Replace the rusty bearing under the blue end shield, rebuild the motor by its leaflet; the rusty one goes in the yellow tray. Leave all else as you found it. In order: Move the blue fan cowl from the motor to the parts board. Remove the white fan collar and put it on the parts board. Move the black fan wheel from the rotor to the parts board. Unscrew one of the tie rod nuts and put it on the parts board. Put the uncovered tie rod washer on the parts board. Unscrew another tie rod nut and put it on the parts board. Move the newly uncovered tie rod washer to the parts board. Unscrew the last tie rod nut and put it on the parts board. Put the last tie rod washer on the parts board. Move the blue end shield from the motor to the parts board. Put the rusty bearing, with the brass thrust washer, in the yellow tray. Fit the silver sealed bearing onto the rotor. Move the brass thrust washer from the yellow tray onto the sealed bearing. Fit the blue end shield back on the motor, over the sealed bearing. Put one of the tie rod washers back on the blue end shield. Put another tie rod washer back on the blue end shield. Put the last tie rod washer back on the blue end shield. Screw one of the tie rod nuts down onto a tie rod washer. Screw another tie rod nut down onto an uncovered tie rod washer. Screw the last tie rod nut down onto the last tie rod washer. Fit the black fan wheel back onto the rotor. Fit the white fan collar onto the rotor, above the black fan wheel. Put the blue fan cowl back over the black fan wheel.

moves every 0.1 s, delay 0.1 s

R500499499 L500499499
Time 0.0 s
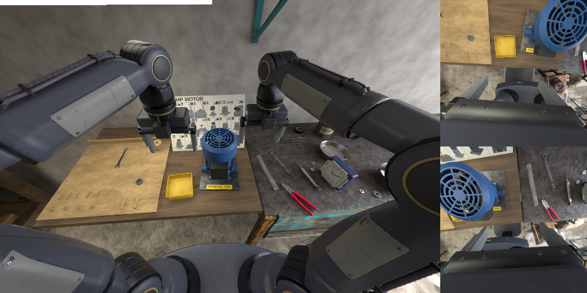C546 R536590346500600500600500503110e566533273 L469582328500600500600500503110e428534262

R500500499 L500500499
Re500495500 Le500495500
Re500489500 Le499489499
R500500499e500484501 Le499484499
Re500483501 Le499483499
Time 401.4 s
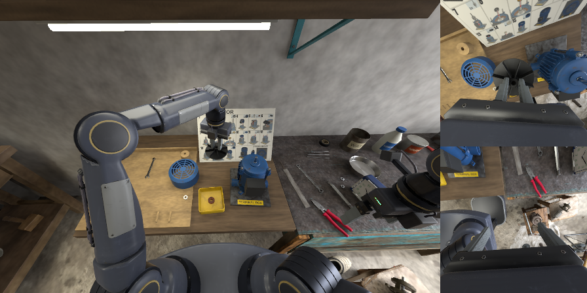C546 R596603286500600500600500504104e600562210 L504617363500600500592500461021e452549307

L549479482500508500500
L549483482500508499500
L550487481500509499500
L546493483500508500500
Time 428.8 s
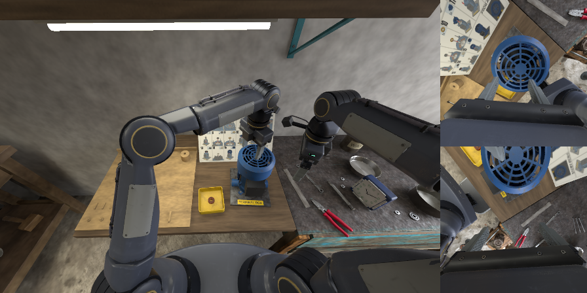C546 R572605326500600501553499585110e584537249 L535609351500600500567500426064e469553308

R526496453499532500500 L515508500500476500460
R526496452500532500500 L507512499500487500460
R527496452499532500500 L502512498
R526496453499531500500 L499509499
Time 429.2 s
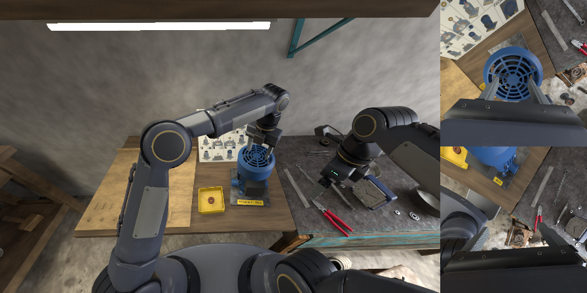C546 R584604307499600501585500552110e588543228 L539614351500600500582500443048e474555308

R525495454499530499500 L498506500500500499460
R523496457499528499500 L499503499500500500466
R520496463499524500500 L499502498500500500500
R515497473500518500500
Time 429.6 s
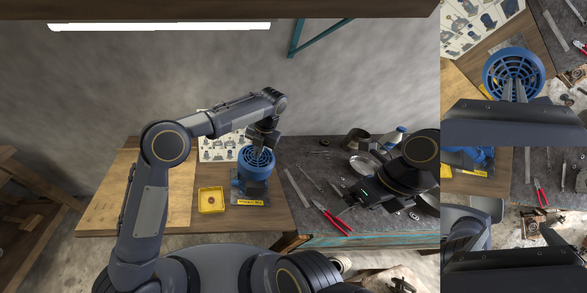C546 R594602290500600500599500514110e584549212 L539615351500600500582500443000e474555309

R509498482500512500500
R504499491
hold
R499499499
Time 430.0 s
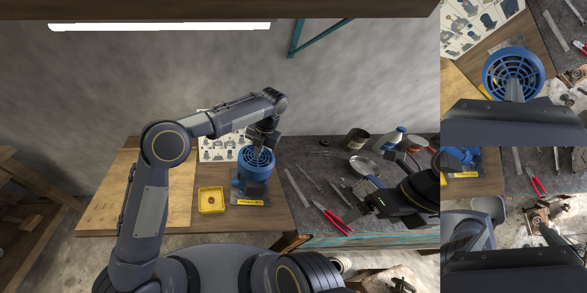C546 R597602285500600500600500503110e582551209 L539615351500600500582500443000e474555309

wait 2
L500505499
L500508499
L500511499
L499513499
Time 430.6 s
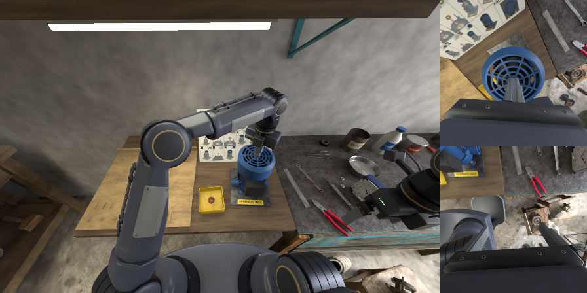C546 R597602285500600500600500504110e582551209 L540615351500600500582500443000e474555309

L500513499
hold
hold
L500503499
L500492498
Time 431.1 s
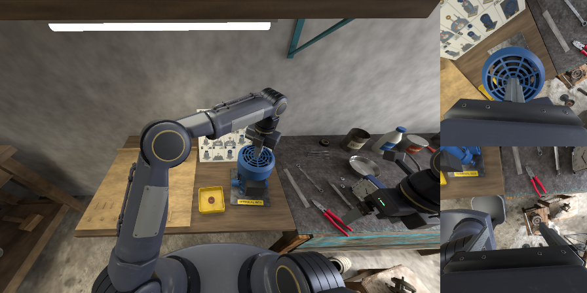C546 R597602285500600500600500504110e582551209 L539615351500600500582500443000e474555309

L498479497500500500500
L494469495500499499540
L482472487500495499540
L470480479500492500540
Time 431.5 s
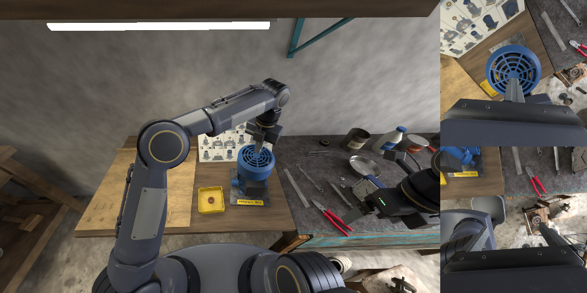C546 R597602285500600500600500504110e581551209 L537606349500600500584500445000e471551306

L460488472500489500540
L456492470500488500540
L455494468500487500540
L454494467500487500540
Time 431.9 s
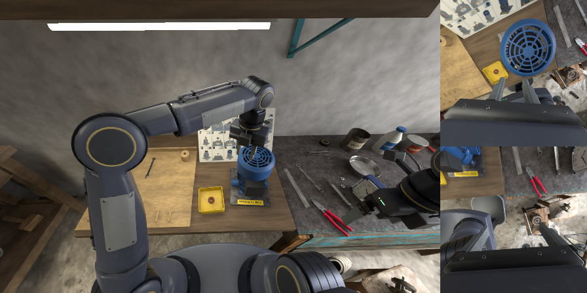C546 R597602285500600500600500504110e582551209 L520602337500600500592500460052e454541294

L454494467500487500540
L455494469499487501540
L454494468499487501529
L455494468499488500500
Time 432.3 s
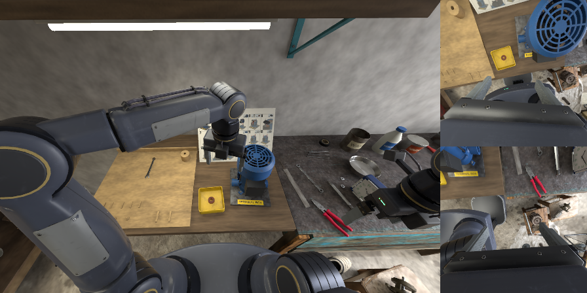C546 R597602285500600500600500504110e582551209 L501600324500600500598500478110e438535278

L455494468500487500500
L456494469500487501500
L459494472499489501500
L464495476499491500500
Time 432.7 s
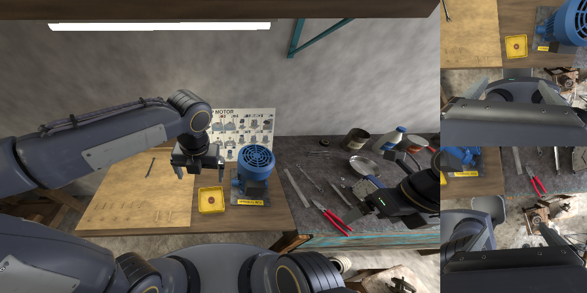C546 R597602285500600500600500504110e582551209 L484598312500600501600500496110e426534259

L474496482499493500500
L483498488500495501500
L491499494
hold
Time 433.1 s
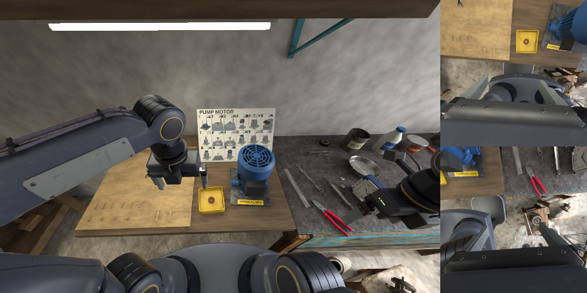C546 R597602285500600500600500504110e582551209 L476597306500600501600500503110e422535250

hold
hold
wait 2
L498500501
hold
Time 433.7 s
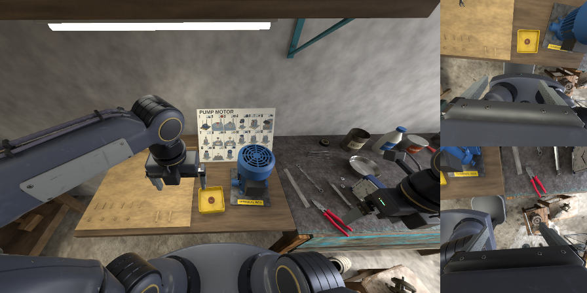C546 R597602285500600500600500504110e582551209 L476597306500600500600500503110e422535250

hold
hold
hold
hold
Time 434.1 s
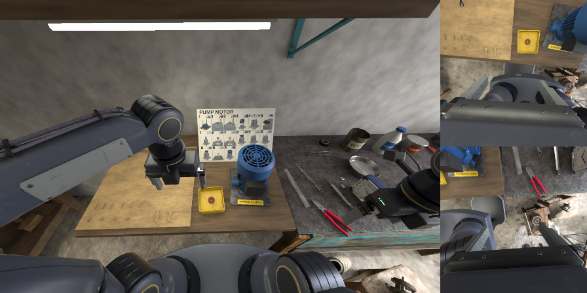C546 R597602285500600500600500504110e582551209 L476597306500600500600500503110e422535250

hold
hold
hold
hold
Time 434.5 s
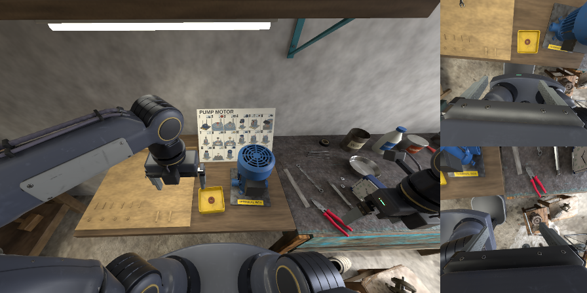C546 R597602285500600500600500504110e582551209 L476597306500600500600500503110e422535250

hold
hold
hold
hold
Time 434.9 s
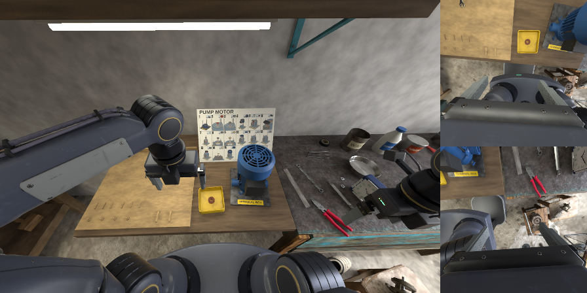C546 R597602285500600500600500504110e582551209 L476597306500600500600500503110e422535250

done
